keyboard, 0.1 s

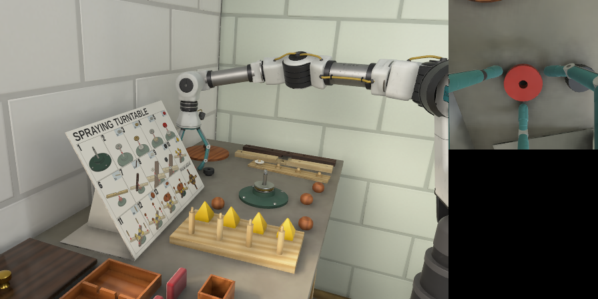R -106 455 1207, 0 100 0, 50 0 -86, 68, tips 0 -41 199, 35 20 199, -35 20 199. Base. Camera 1270, 2 30 95, 100 -5 0

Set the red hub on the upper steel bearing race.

-
